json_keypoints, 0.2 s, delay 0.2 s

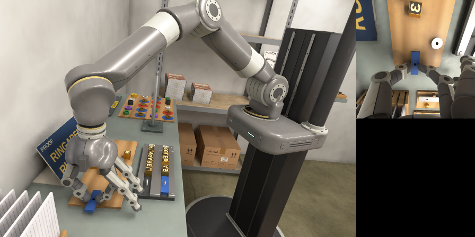R 702 162 34, 0 0 -100, -93 36 0, 11, tips 0 -20 174, 30 112 167, 0 15 176, -30 112 166. Base. Camera 726 636 463, -40 -83 -39, -91 38 13
{"arm": {"points": [701.7, 162.4, 154.0, 716.2, 156.9, 34.0, 687.1, 167.9, 34.0], "thumb": [0.0, -19.7, 174.4], "index": [30.3, 112.5, 166.6], "middle": [0.0, 14.8, 176.1], "ring": [-30.3, 112.5, 166.1]}, "base": [0.0, 0.0, 0.000]}

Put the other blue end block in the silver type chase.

{"arm": {"points": [710.3, 175.0, 155.0, 725.4, 169.8, 34.4, 688.1, 184.0, 35.7], "thumb": [0.0, -23.7, 174.4], "index": [30.3, 116.9, 163.4], "middle": [0.0, 20.2, 176.1], "ring": [-30.3, 117.0, 162.7]}, "base": [0.2, 0.0, 0.000]}
